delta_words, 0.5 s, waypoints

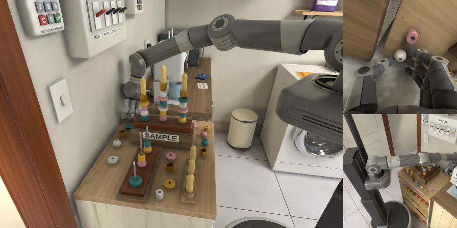R -208 532 957, -25 97 -7, 28 0 -96, 33, tips 0 -29 176, 30 27 178, 0 27 178, -30 27 178. Base. Camera 564, 1 48 87, 100 -2 0

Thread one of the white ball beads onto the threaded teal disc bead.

R down 1 close 20t500510500i500490500m500491500r500492500 B500500500
